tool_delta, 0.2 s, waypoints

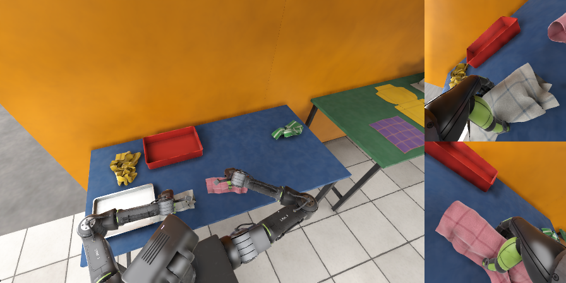R 76 1015 598, -1 100 0, -17 -1 99, 47, tips 18 8 124, 21 74 125, 4 66 127, -12 67 121, -28 68 109. L -231 1031 481, 1 100 0, 30 0 -95, 80, tips 16 3 124, 21 -93 125, 3 -92 125, -13 -90 121, -28 -89 109. Base. Camera 1909, -1 74 67, 100 2 0

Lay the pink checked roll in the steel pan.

R500500499500500500485t499526497i500489498m500488495r500499500l500500500 L500500499500500500485t499475501i500512501m500509499r500504500l500500500 B500509497
